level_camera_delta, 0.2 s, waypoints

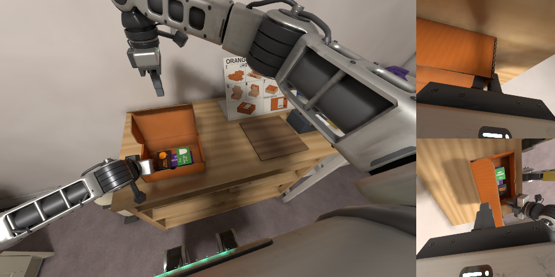R -144 227 374, 1 100 0, 22 0 -98, 0. L -244 476 261, -12 82 56, -98 0 -22, 9. Base. Head -15 50. Camera 518, 0 77 64, 100 0 0

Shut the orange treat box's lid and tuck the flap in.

R500502502501500501500 L500508499500501500491 B500500500
